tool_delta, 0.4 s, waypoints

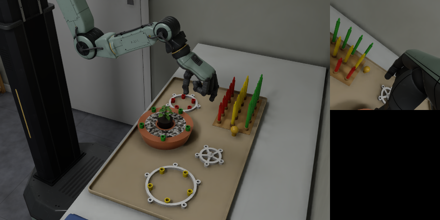R 126 722 1044, 0 100 -2, 90 -1 -44, 55, tips 19 3 149, 19 101 150, 8 53 90, -13 48 80. Base. Camera 907, 0 60 80, 100 0 0

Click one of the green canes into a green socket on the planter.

R553585490499500500476t500517500i500483500m500499501r500500500 B499500500
